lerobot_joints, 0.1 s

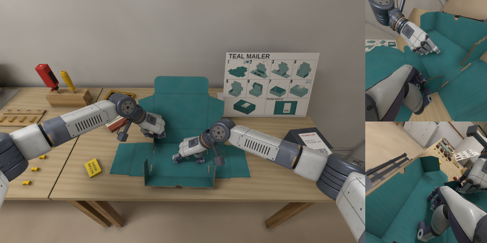R joints 51 30 -76 87 84 -51 -46, 485 -20 7, 1 4 -100, 1 100 4, 40, tips 15 9 112, 15 85 116, 6 44 74, -9 40 66, -21 39 60. L joints 62 36 -78 83 84 -54 -57, 578 118 55, 23 12 -97, 4 99 14, 0, tips 19 -36 106, 19 -50 107, 7 -45 63, -10 -43 56, -22 -42 51. Torso joints 692. Base. Head 0 48. Camera 124 0 652, 67 0 -74, 0 -100 0
{"right_j1.pos": 50.6, "right_j2.pos": 30.5, "right_j3.pos": -75.7, "right_j4.pos": 87.5, "right_j5.pos": 83.9, "right_j6.pos": -51.0, "right_j7.pos": -45.8, "right_grip.pos": 42, "right_thumb_x.pos": 14.6, "right_thumb_y.pos": 8.8, "right_thumb_z.pos": 112.2, "right_index_x.pos": 14.9, "right_index_y.pos": 84.9, "right_index_z.pos": 116.1, "right_middle_x.pos": 6.2, "right_middle_y.pos": 43.5, "right_middle_z.pos": 74.4, "right_ring_x.pos": -9.5, "right_ring_y.pos": 40.0, "right_ring_z.pos": 65.6, "right_little_x.pos": -21.4, "right_little_y.pos": 39.5, "right_little_z.pos": 59.7, "left_j1.pos": 61.5, "left_j2.pos": 36.4, "left_j3.pos": -78.0, "left_j4.pos": 83.4, "left_j5.pos": 84.3, "left_j6.pos": -54.5, "left_j7.pos": -57.2, "left_grip.pos": 0, "left_thumb_x.pos": 18.7, "left_thumb_y.pos": -35.9, "left_thumb_z.pos": 105.7, "left_index_x.pos": 19.3, "left_index_y.pos": -50.3, "left_index_z.pos": 107.4, "left_middle_x.pos": 6.6, "left_middle_y.pos": -45.4, "left_middle_z.pos": 63.1, "left_ring_x.pos": -9.9, "left_ring_y.pos": -42.5, "left_ring_z.pos": 56.0, "left_little_x.pos": -22.0, "left_little_y.pos": -41.9, "left_little_z.pos": 51.1, "t1.pos": 691.9, "forward.pos": 0.0, "left.pos": 0.0, "turn_left.pos": 0.0, "pan.pos": 0.1, "tilt.pos": 48.0}

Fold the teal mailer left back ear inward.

{"right_j1.pos": 50.7, "right_j2.pos": 29.6, "right_j3.pos": -76.7, "right_j4.pos": 85.7, "right_j5.pos": 82.7, "right_j6.pos": -51.5, "right_j7.pos": -45.2, "right_grip.pos": 45, "right_thumb_x.pos": 14.8, "right_thumb_y.pos": 8.9, "right_thumb_z.pos": 112.6, "right_index_x.pos": 14.3, "right_index_y.pos": 89.1, "right_index_z.pos": 118.5, "right_middle_x.pos": 5.5, "right_middle_y.pos": 43.5, "right_middle_z.pos": 74.5, "right_ring_x.pos": -9.5, "right_ring_y.pos": 39.9, "right_ring_z.pos": 65.6, "right_little_x.pos": -21.1, "right_little_y.pos": 39.7, "right_little_z.pos": 59.9, "left_j1.pos": 59.4, "left_j2.pos": 37.9, "left_j3.pos": -79.2, "left_j4.pos": 86.5, "left_j5.pos": 81.5, "left_j6.pos": -51.2, "left_j7.pos": -56.5, "left_grip.pos": 0, "left_thumb_x.pos": 20.0, "left_thumb_y.pos": -53.3, "left_thumb_z.pos": 95.7, "left_index_x.pos": 22.6, "left_index_y.pos": -35.8, "left_index_z.pos": 95.7, "left_middle_x.pos": 6.6, "left_middle_y.pos": -45.4, "left_middle_z.pos": 63.0, "left_ring_x.pos": -10.0, "left_ring_y.pos": -42.3, "left_ring_z.pos": 56.1, "left_little_x.pos": -21.6, "left_little_y.pos": -42.0, "left_little_z.pos": 51.2, "t1.pos": 690.6, "forward.pos": 0.0, "left.pos": 0.0, "turn_left.pos": 0.0, "pan.pos": 0.2, "tilt.pos": 48.0}
